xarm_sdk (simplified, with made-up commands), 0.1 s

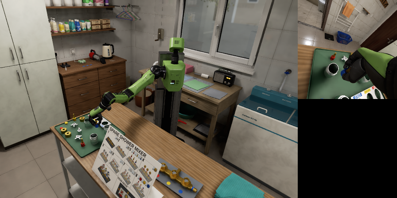R 521 -639 960, 0 0 -100, 6 -100 0, 16, tips 16 29 124, 24 59 125, 6 62 126, -10 43 56. Base. Camera 1679 -404 1775, -88 10 -47, 10 99 3
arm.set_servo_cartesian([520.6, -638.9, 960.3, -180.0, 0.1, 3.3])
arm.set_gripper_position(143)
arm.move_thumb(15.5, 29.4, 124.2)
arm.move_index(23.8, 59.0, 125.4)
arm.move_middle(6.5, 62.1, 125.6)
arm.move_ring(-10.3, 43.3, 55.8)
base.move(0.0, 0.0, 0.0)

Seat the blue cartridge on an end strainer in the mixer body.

arm.set_servo_cartesian([549.5, -609.4, 961.0, -179.9, 0.1, 10.8])
arm.set_gripper_position(8)
arm.move_thumb(17.5, 47.4, 118.2)
arm.move_index(21.8, 50.0, 122.4)
arm.move_middle(6.1, 53.3, 122.3)
arm.move_ring(-10.3, 43.7, 55.5)
